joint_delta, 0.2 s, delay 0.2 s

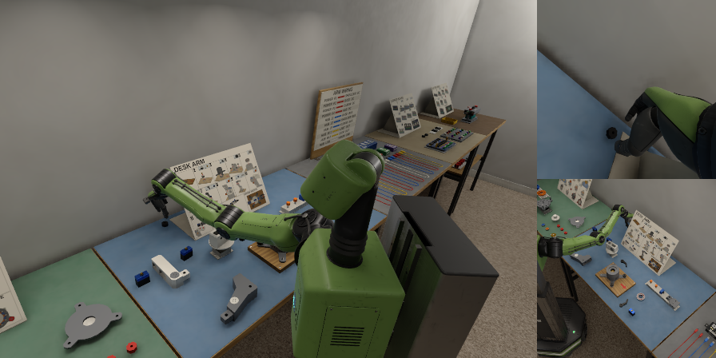R joints 54 38 50 -78 15, 602 -601 81, -16 -15 -98, 70 -71 0, 26, tips 15 18 124, 15 76 126, 6 43 74, -10 40 66. Torso joints 593. Base. Camera 220 489 826, -3 -89 -46, -100 0 6

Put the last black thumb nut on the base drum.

R535504415561480500t500500500i500500500m500500500r500500500
